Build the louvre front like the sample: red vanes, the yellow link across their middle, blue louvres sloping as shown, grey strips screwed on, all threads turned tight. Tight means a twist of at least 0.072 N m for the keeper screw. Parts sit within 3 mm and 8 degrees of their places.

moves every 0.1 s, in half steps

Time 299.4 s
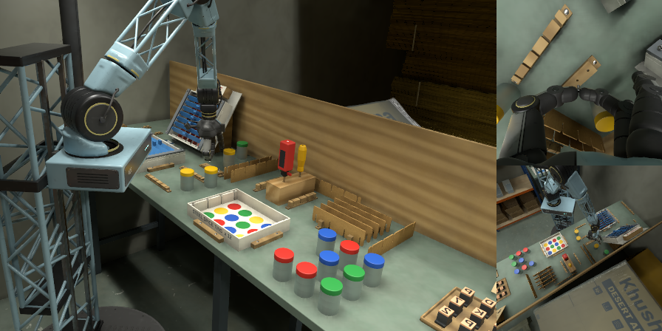C521 R466653658504600507512493599001t500486659i530600674m500510661r470600673e455486592

R500486500
R500468500
R500444498
R498426498
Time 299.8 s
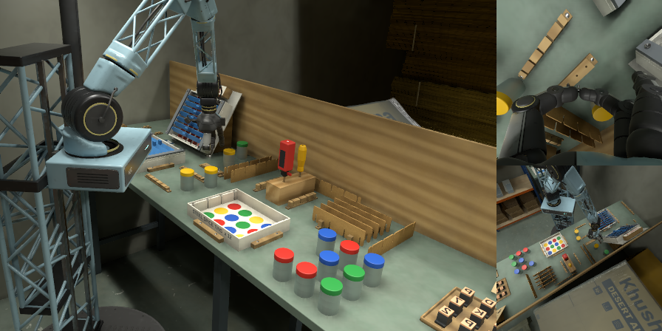C521 R466645658505600507512492599001t500486659i530600674m500510661r470600673e453482588

R486412495
R465410491498498502500e467454443
R434434486e456460458
R410466482498496500500e448466479
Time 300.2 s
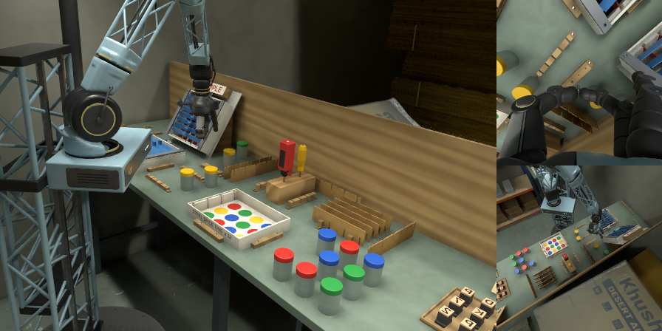C521 R456629656504600507511493599001t500486659i530600674m500510661r470600673e446472577

R394488482500496500500
R390496482500496500500
R390500484
R389502492498496502500
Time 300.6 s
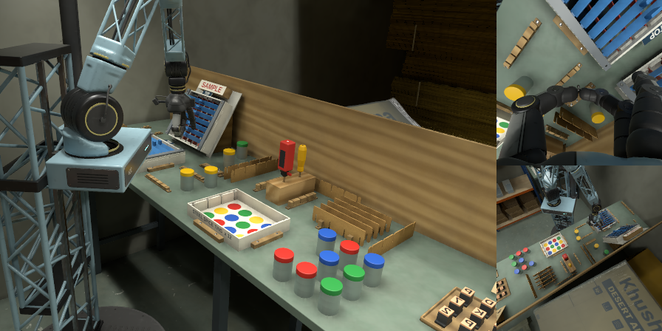C521 R433628652505600507509493599001t500486659i530600674m500510661r470600673e433467577

R389502498500496502500
R390500504500496502500
R390498510500496500500
R391500514498496500500
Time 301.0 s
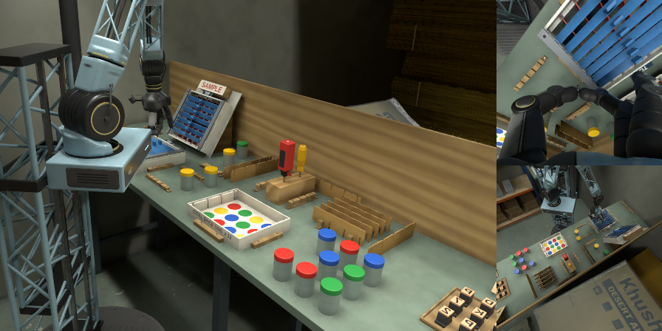C521 R409628654505600507506493600001t500486659i530600674m500510661r470600673e422465581

R392502522498496502500
R394500528500496502500
R397500536500494502500
R397498542
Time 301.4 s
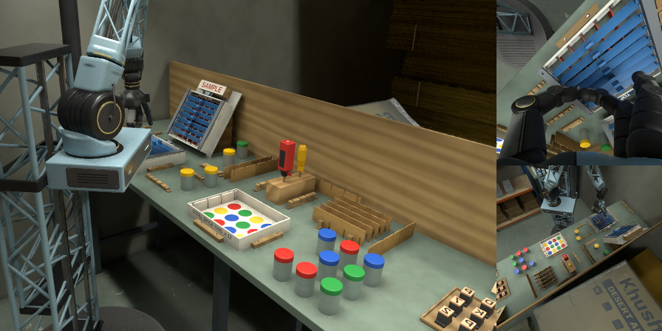C521 R387628660504600506502494600001t500486659i530600674m500510661r470600673e414467589

R402500549500496502500
R404500551502496500500
R407500557502496500500
R409498563
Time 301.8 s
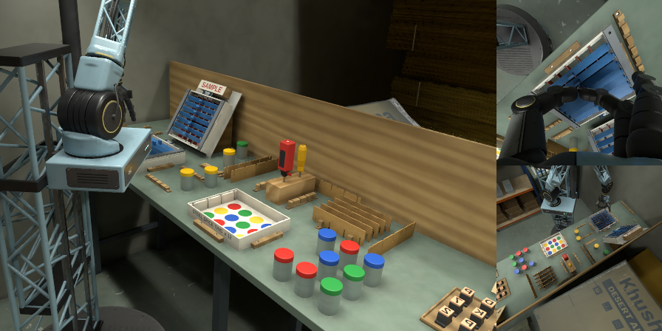C521 R366628672504600506500494600001t500486659i530600674m500510661r470600673e407472600

R414500568500496502500e477538560
R416502570e477542560
R424516565502496502500
R433536556
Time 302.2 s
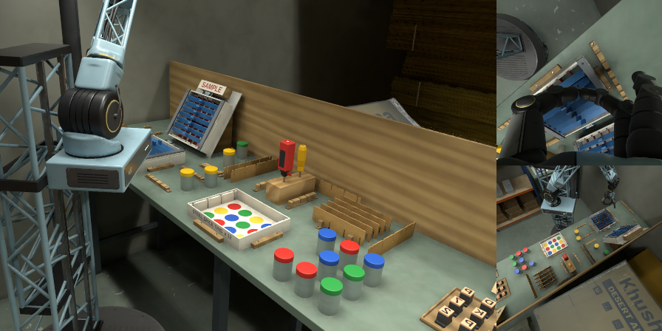C521 R349630686503600506497494600001t500486659i530600674m500510661r470600673e401481613

R459556534502498500500
R483566514
R498554500
R502536498
